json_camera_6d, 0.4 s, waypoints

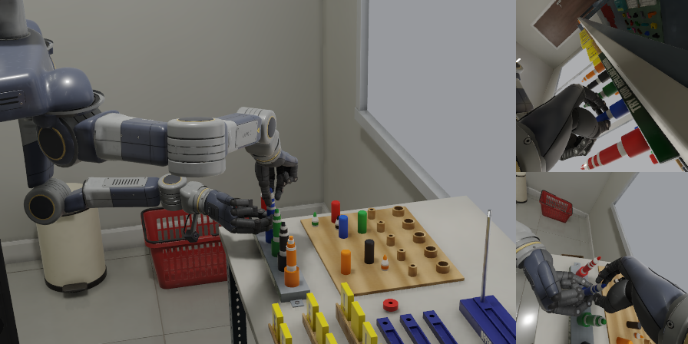R 28 53 1798, 4 91 40, 35 -39 85, 19, tips 14 30 124, 24 64 125, 6 64 126, -10 40 66, -21 40 59. L 24 100 1822, 100 -2 8, -8 -40 91, 12, tips 15 -33 124, 23 -60 125, 6 -61 125, -10 -43 56, -22 -41 51. Base. Camera 905, -4 -91 -41
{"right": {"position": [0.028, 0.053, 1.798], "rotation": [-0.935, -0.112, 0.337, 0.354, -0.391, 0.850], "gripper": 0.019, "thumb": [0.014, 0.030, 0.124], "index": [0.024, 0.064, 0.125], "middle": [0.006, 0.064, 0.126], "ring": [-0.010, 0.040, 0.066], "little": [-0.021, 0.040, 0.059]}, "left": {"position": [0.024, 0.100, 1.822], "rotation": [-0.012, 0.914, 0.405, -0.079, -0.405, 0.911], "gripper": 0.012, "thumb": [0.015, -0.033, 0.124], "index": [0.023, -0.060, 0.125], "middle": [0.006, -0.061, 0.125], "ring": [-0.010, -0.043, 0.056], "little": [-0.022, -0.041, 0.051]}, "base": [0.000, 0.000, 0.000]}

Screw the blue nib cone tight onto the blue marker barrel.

{"right": {"position": [0.029, 0.053, 1.799], "rotation": [-0.973, 0.131, -0.192, -0.229, -0.387, 0.893], "gripper": 0.019, "thumb": [0.015, 0.030, 0.124], "index": [0.024, 0.064, 0.125], "middle": [0.006, 0.064, 0.126], "ring": [-0.010, 0.040, 0.065], "little": [-0.021, 0.039, 0.060]}, "left": {"position": [0.024, 0.100, 1.822], "rotation": [-0.012, 0.914, 0.405, -0.079, -0.405, 0.911], "gripper": 0.001, "thumb": [0.017, -0.051, 0.118], "index": [0.023, -0.052, 0.123], "middle": [0.005, -0.052, 0.121], "ring": [-0.010, -0.042, 0.056], "little": [-0.021, -0.041, 0.052]}, "base": [0.000, 0.000, 0.000]}
